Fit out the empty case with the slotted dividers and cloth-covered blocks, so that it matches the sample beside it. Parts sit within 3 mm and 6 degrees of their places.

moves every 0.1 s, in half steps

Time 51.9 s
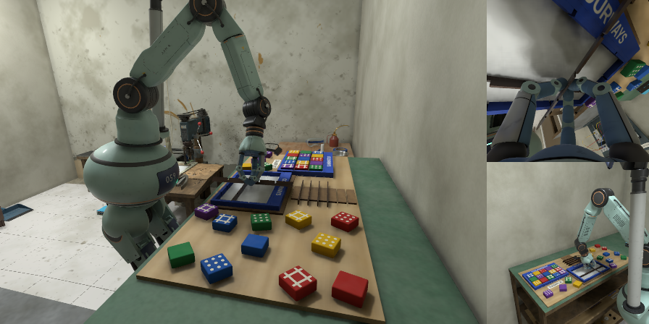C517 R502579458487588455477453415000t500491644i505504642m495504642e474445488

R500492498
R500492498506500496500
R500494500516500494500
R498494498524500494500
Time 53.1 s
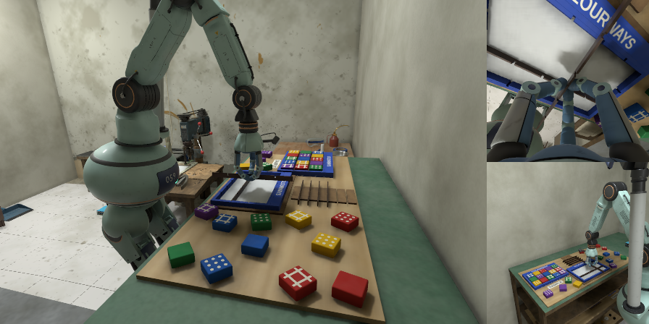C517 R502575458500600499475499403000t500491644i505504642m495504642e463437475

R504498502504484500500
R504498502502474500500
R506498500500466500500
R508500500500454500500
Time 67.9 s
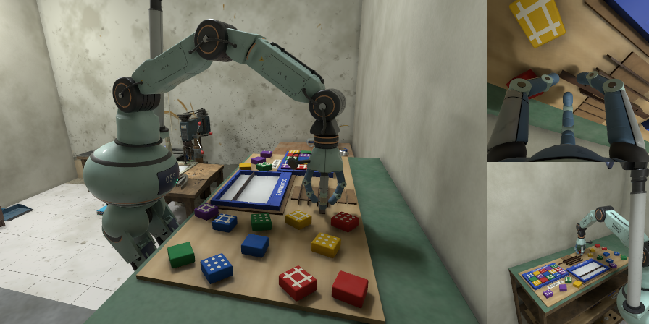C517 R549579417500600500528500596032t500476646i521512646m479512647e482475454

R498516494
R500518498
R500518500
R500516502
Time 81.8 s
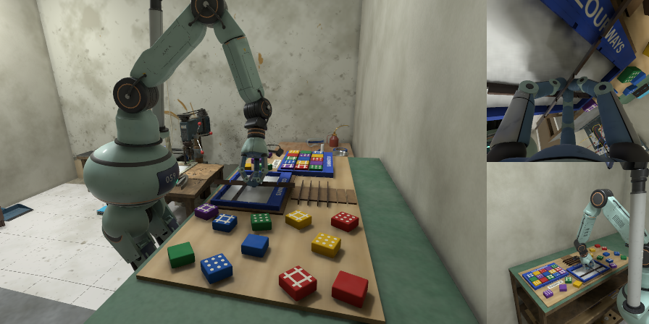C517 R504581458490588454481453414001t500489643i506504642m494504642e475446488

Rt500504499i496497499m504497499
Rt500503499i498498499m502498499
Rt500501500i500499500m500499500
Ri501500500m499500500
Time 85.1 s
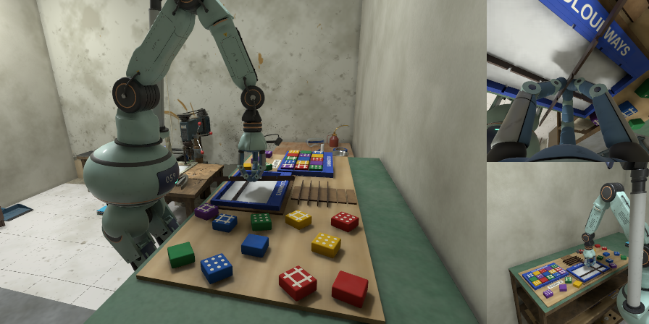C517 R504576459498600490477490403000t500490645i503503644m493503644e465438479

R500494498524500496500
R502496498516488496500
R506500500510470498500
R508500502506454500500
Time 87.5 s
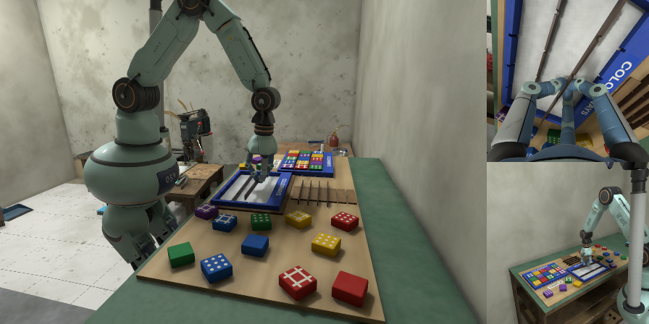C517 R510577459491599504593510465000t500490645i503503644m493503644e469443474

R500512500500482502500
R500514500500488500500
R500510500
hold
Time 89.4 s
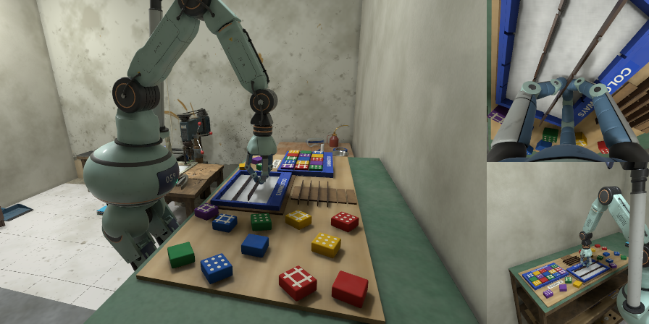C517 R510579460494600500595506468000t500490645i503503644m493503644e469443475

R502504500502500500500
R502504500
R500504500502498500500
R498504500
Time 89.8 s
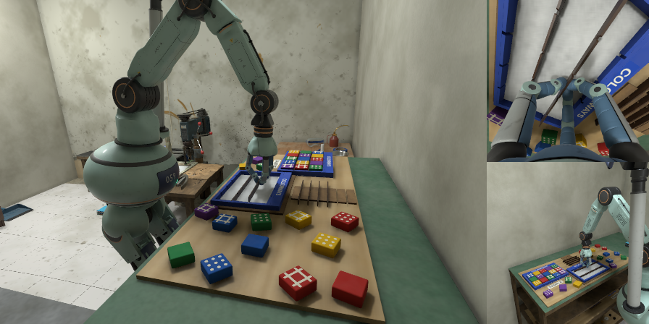C517 R510579460494600501595506469000t500490645i503503644m493503644e470444475

R498504500
R498504500
R498504500
R498504500498500500500
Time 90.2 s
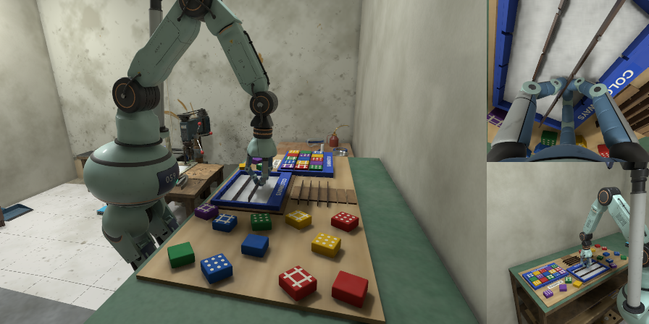C517 R510580460494600501595507469000t500490645i503503644m493503644e470444474

R498504500496500500500
R500504500496500500500
R502504500
R502504500498500502500
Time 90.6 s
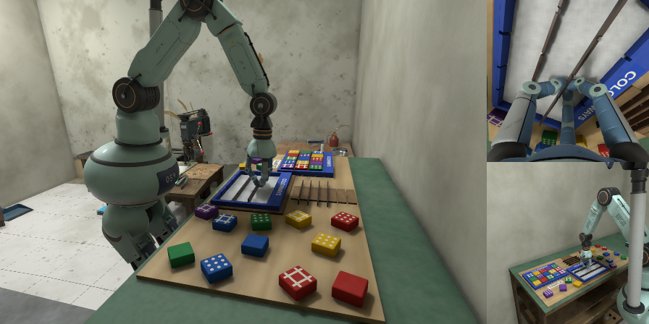C517 R510581460494600499595506469000t500490645i503503644m493503644e471445475

R502502498
R502502500
R502504500
R502504500
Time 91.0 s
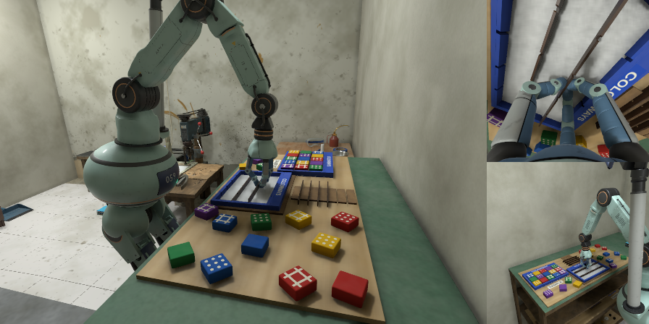C517 R510582460493600498595506469000t500490645i503503644m493503644e472445475

R500506500
R498508500
R498508500
R500506500
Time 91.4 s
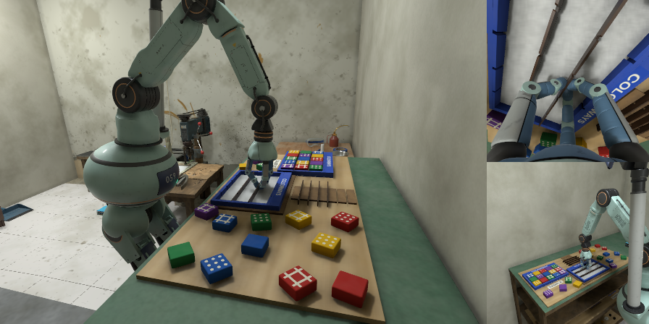C517 R510583460493600498595506469000t500490645i503503644m493503644e472446475

hold
hold
hold
Rt500512493i486491489m515492490
Rt500499500i499500500m501500500
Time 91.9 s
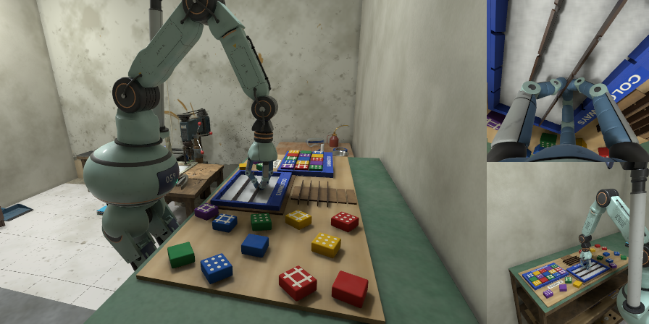C517 R510584460493600498595506469000t500489645i504503644m493504644e473447475

Rt500498500i502501500m498501500
Rt500496500i503502500m497502500
Rt500490500i512506500m491505500
Rt500484500i517509501m488507501
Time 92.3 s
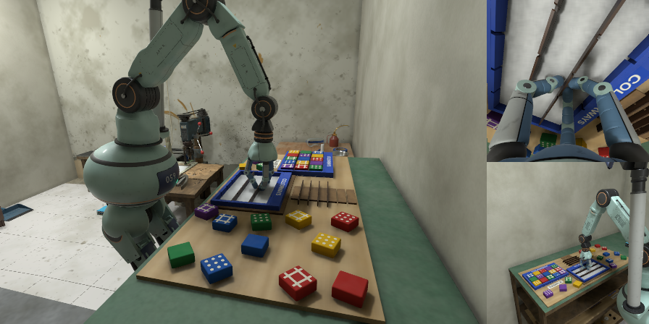C517 R510584460493600498595506469014t500481646i510507645m487507645e473447475

Rt500490501
Rt500496501i510506502m493504501
Ri508504502
hold
Ri507503503
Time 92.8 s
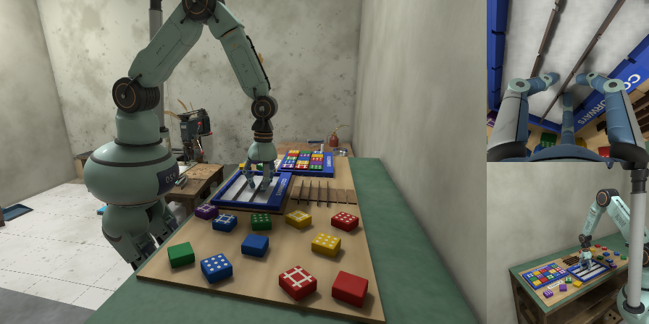C517 R510583460493600498595506469034t500474647i521512645m478512646e473446475

Ri507503503
Ri507504503
hold
Ri507504503
hold
Ri508504503
R500504502
hold
R500492502t500505500i499499502m503498501
R500470500i498498501
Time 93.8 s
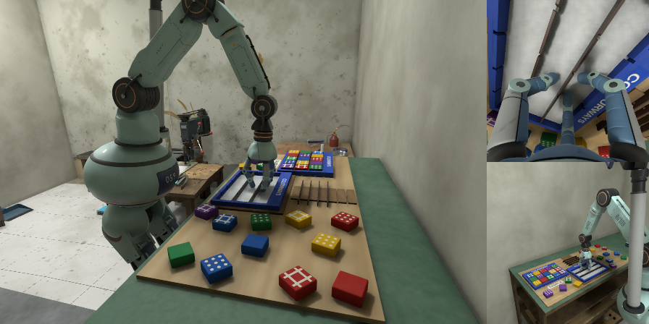C517 R510582460493600498595506469035t500475647i524514647m479512646e472446475

R512458496t500505500i494497499m504498500
R532462490500500498500t500503499i494497498m504498499
R558474482t500509496i487493494m512493494
R584488472500498496500t500503499i496498498m504498498
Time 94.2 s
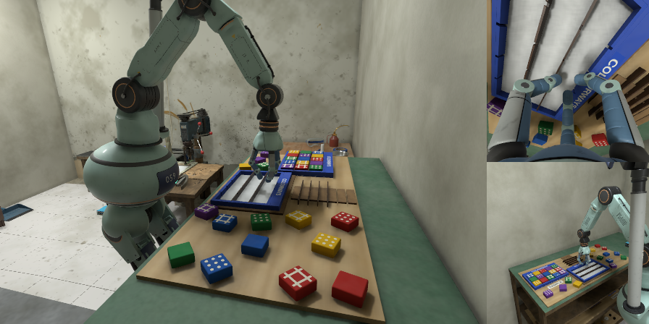C517 R517575458494600498595505469020t500482645i516509645m485509645e470444476

R598498468t500507498i491495496m509495496
R602500466502498496500t500498501i501501501m499501501
R604500466502498494500t500503499i495497499m505497499
R602502466500498494500t500495503i506503504m494504504
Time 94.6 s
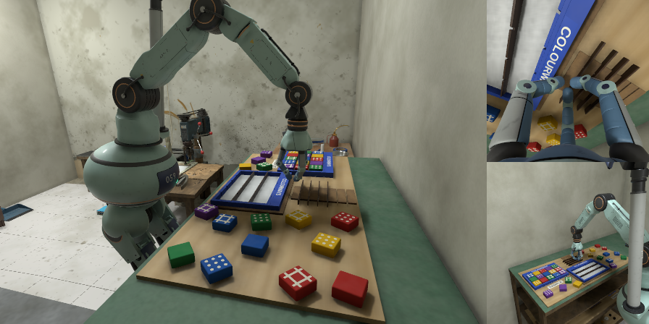C517 R536574452496600499595504470010t500485645i511506643m490506643e479455472

R598502468500498494500t500496502
R594504470
R572508476500498496500
R542516486500498496500i501501500
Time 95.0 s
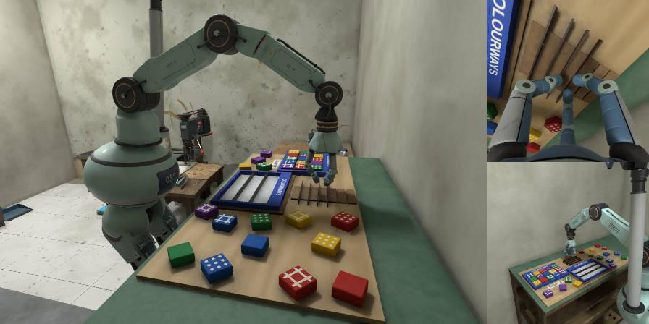C517 R558575445498600500596501472020t500481647i516509647m485509647e487470469

R518514492m499500500
R506508498
R502504500
hold
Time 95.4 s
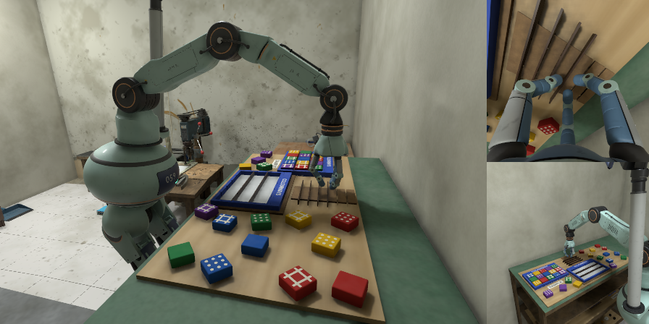C517 R561577444500600500596500472021t500481647i516509647m484509647e488474469

hold
hold
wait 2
R500512500
R500524500
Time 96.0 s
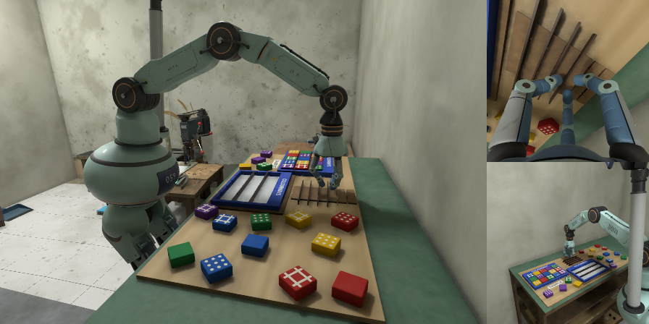C517 R561578444500600500596500472021t500481647i516509647m484509647e488474468

R502526500
R502522500
R500514500
hold
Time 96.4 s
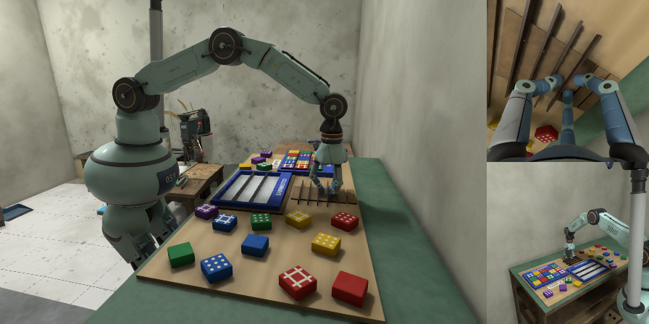C517 R561583444500600500596500472021t500481647i516509647m484509647e489477468

hold
Rt500505500i496497500m505498500
hold
Rt500505500i496497500m505497500
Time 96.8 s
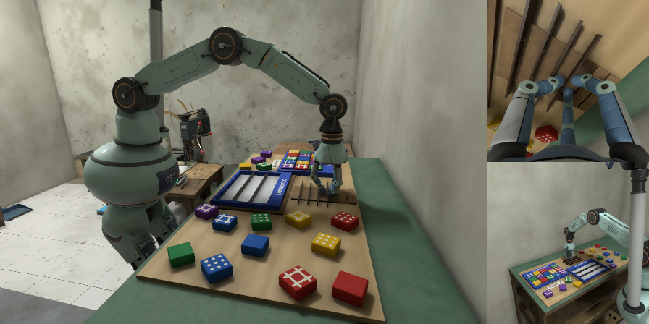C517 R561583444500600500596500472013t500486647i513507647m488508647e489477468

Rt500505500i495497500m505497500
Rt500505500i495498500m505497500
Rt500505500i495498500m505497500
Rt500500499i495497500m501499500
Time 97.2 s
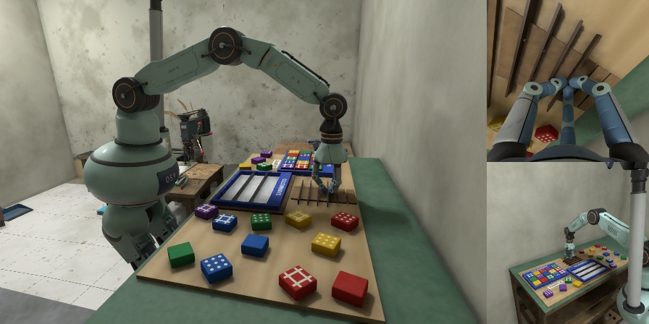C517 R561583444500600500596500472005t500489647i509506647m492506648e489477468

Rt500499499i495496499
Rt500507497i493495496m508495496
Rt500518491i482489486m520488486
Rt500526485i473483475m530483475
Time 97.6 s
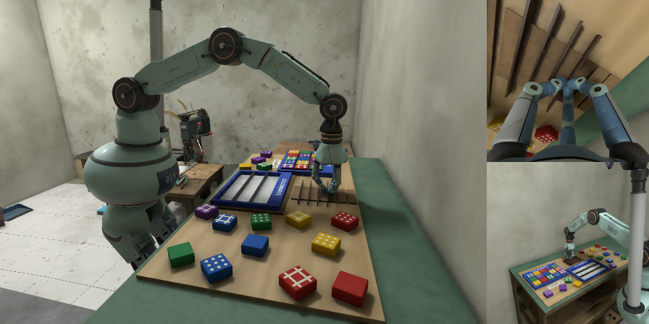C517 R561583444500600500596500472000t500491646i505504646m494504646e489477468

Rt500527482i471482472m530482472
Rt500526483i472483474
R500494500
R500486500m529482473
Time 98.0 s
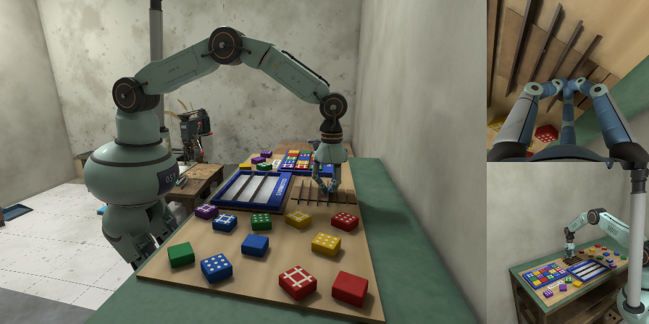C517 R561582444500600500596500472000t500491646i505504646m495504646e489477468

R500468500500498500500
R496456500500492500500
R476460500500478500500
R452474500502464500500
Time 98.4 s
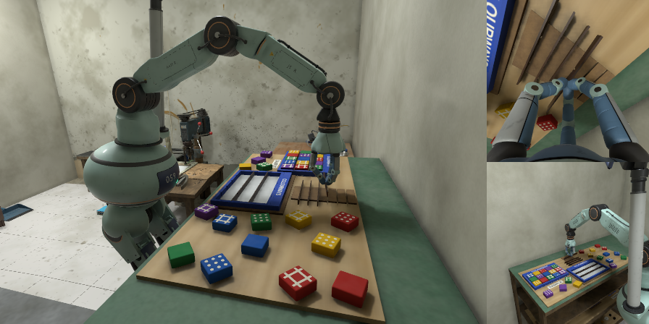C517 R557574444500600500599500484000t500491646i505504646m495504646e487470469

R432486500502452500500
R418494500500444500500
R412498500500440500500
R412498500500438502500
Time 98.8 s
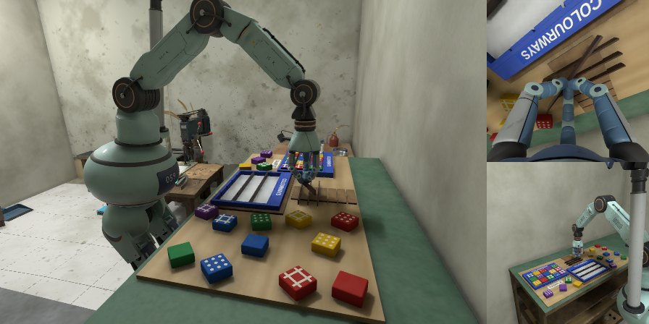C517 R539573444501600500597499526000t500491646i505504646m495504646e478456469

R412500500500438502500
R412500500500440500500
R412500500500440500500
R412498500500438502500
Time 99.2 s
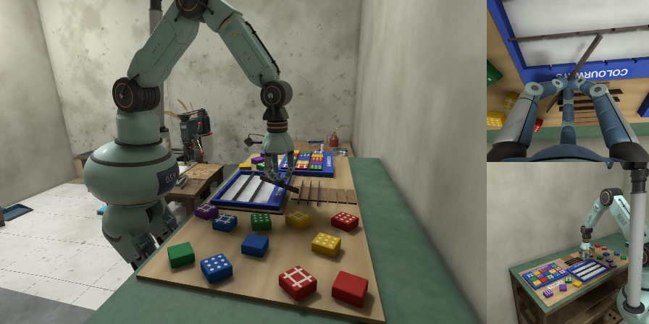C517 R520573443501600500575499566000t500491646i505504646m495504646e469446468

R414498500500438502500
R412500500500438502500
R418502500500442502500
R430506500500450500500
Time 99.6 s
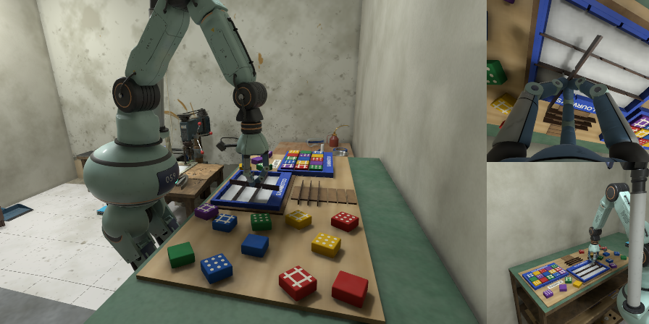C517 R502573443501600500539500592000t500491646i505504646m495504646e462439468

R454512502500466500500
R480518500500484502500
R494516500
hold
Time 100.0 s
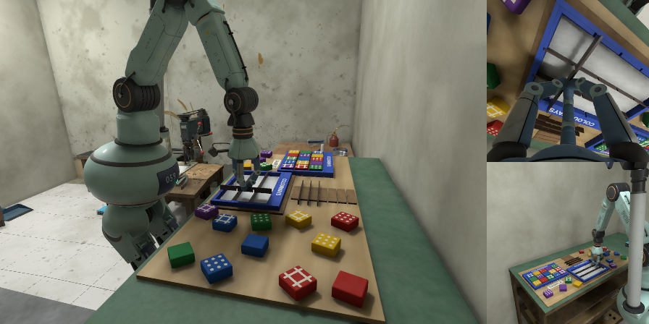C517 R497576443500600500528500596000t500491646i505504646m495504646e461438467

R500502500500500500500
hold
R500500500
hold
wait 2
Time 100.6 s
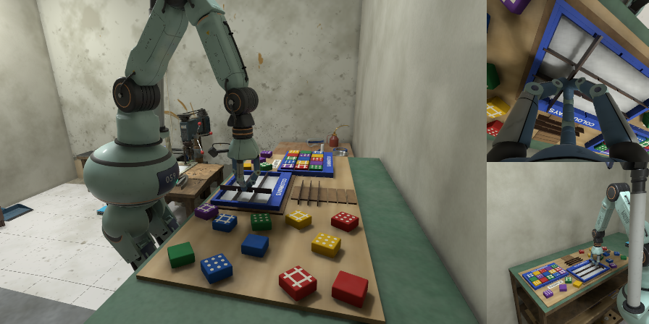C517 R497576443500600500528500596000t500491646i505504646m495504646e461439467

R500504502500498504500
R500508502498498508500
R502506502
R502504500
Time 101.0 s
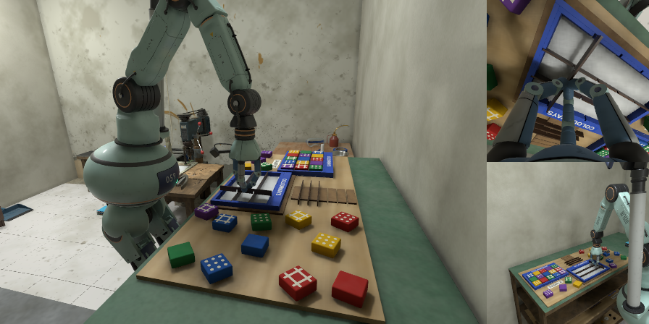C517 R497578444497600499527502596000t500491646i505504646m495504646e462440467

R498502498
R498502496
R500502496
R500504498
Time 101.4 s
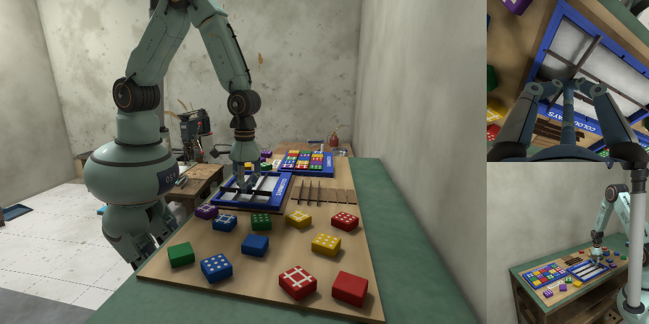C517 R497578443497600499527502596000t500491646i505504646m495504646e463440466

R500504500498500498500
R500504500498500496500
R500502500498500496500
R500502502500500496500
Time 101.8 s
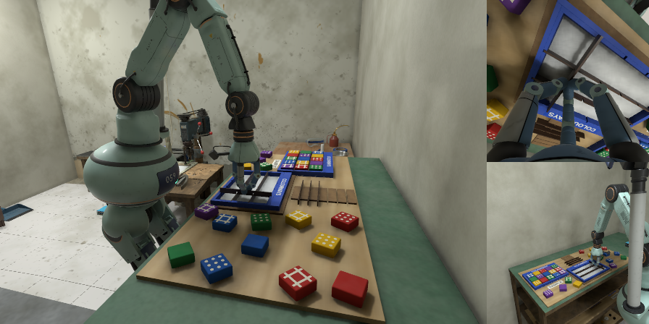C517 R497579443499600498527502596000t500491646i505504646m495504646e463440466

hold
R500502504500500498500
hold
R500504502
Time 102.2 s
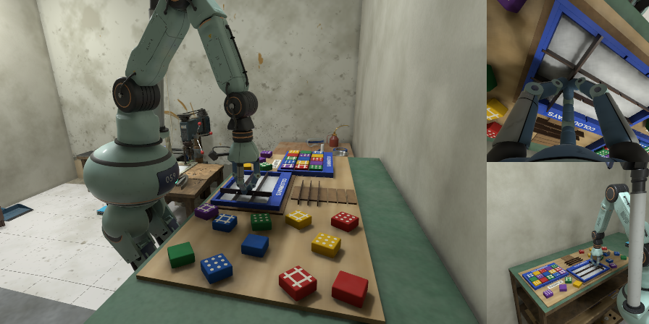C517 R497579443501600498527502596000t500491646i505504646m495504646e462440467

R500506500
R500508498
R500508500
R500508500
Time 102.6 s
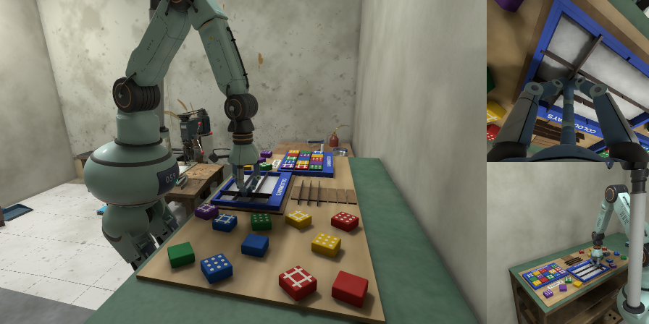C517 R497581443501600498527502596000t500491646i505504646m495504646e463441466

R500510500
R500510500
hold
hold
hold
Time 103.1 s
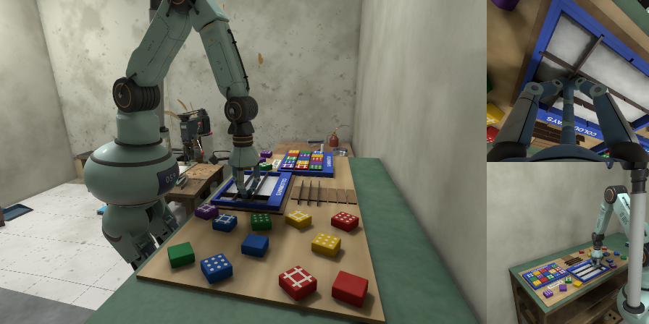C517 R497582443501600498527502596000t500491646i505504646m495504646e464442465

Rt500513493i485490489m516490489
Rt500501500i499500500m501500500
Rt500498500i502501500m498501500
Rt500496500i503502500m497502500
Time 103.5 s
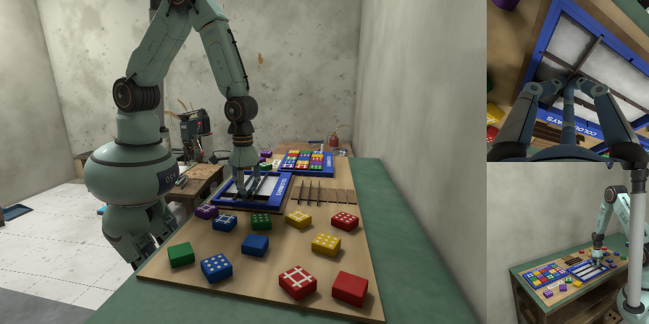C517 R497582443501600498527502596003t500489647i507506647m493506647e464442465

Rt500491499i508504499m492504499
Rt500490499i508503500m492503500
Rt500495500i507502500
Rm496501501
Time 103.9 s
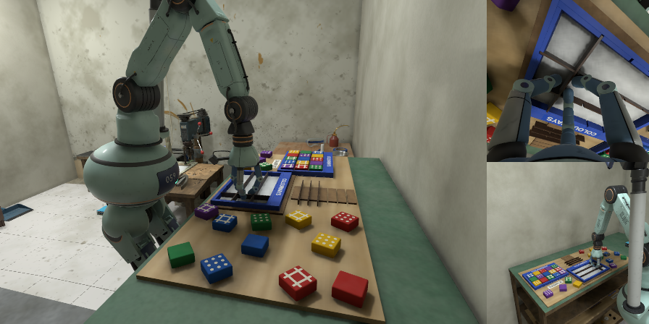C517 R497582443501600498527502596017t500480646i512509645m487508646e464442465

R500488500i505501501m496501501
R500468500500502500500i505501502m495501501
R508460500500510500500i503501501m497501500
R524466500500524500500i501500500m499500500
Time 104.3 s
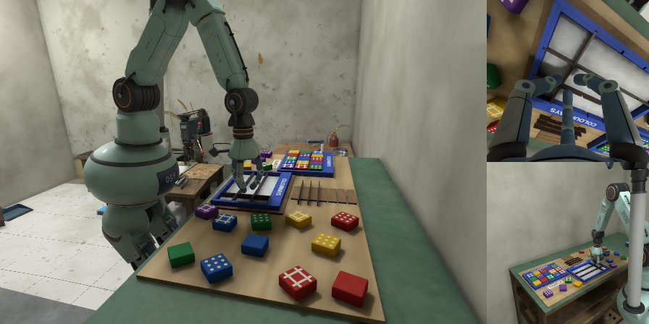C517 R498576443501600498532502595022t500481647i517509647m483509646e461439467

R546478502500540500500i499500500m501500500
R568488502500554500500i499500500m501500500
R580496502500560500500
R584500502500562500500
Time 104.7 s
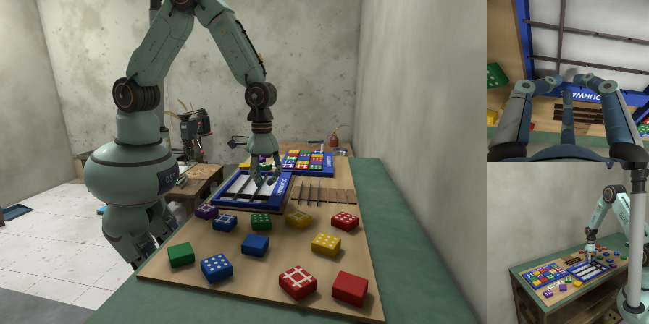C517 R513573444500600498567502574022t500481647i516509647m484509646e465441469

R584500502500564500500
R582500502502564498500
R582500502502564498500
R582500502500564498500
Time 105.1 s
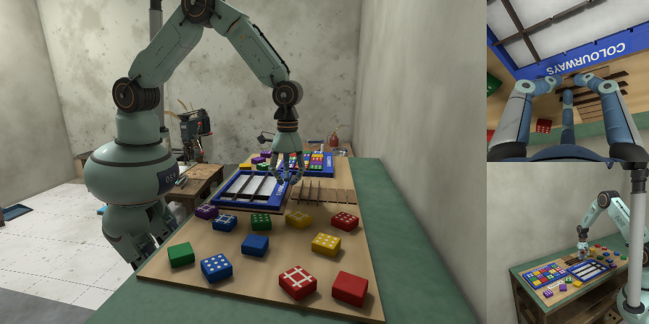C517 R531573445499600500594501535022t500481647i516509647m484509646e473449469

R584502504500564498500
R582502504500564498500
R578504502500560498500
R570506500500554498500
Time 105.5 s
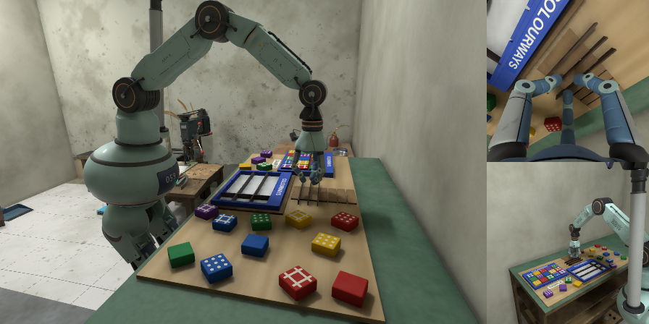C517 R549574446499600500599501489022t500481647i516509647m484509646e481460470

R552512500500542498500
R530518502500526498500
R512518502500512498500
R502512500
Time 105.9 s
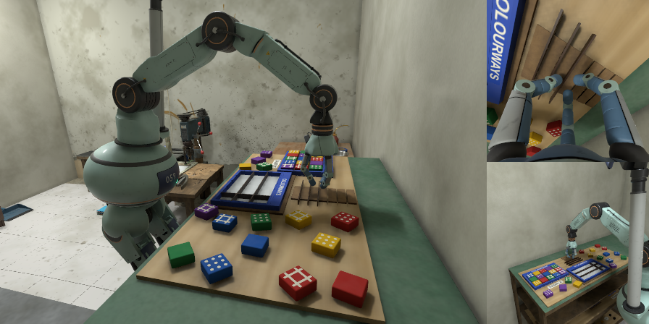C517 R554577446500600500596500472022t500481647i516509647m484510646e485467469

hold
hold
hold
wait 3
R500512500
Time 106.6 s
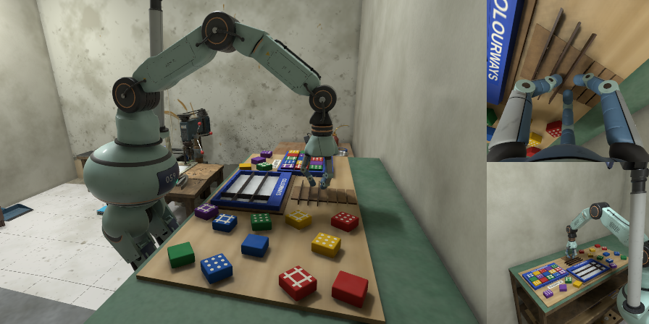C517 R554577446500600500596500472022t500481647i516509647m484510646e485467469

R500524500
R500528500
R500522500
R500512500
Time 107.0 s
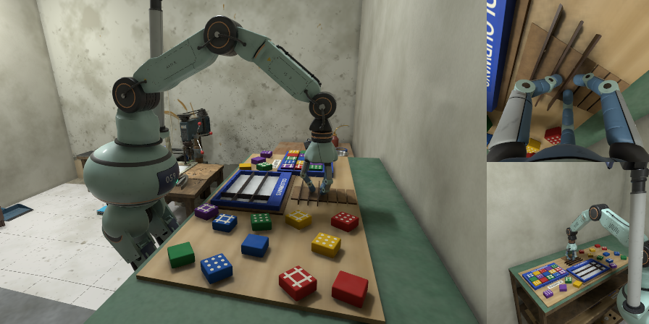C517 R554582446500600500596500472022t500481647i516509647m484510646e487470469

R500504500
hold
hold
hold
Rt500505500i496497500m504498500
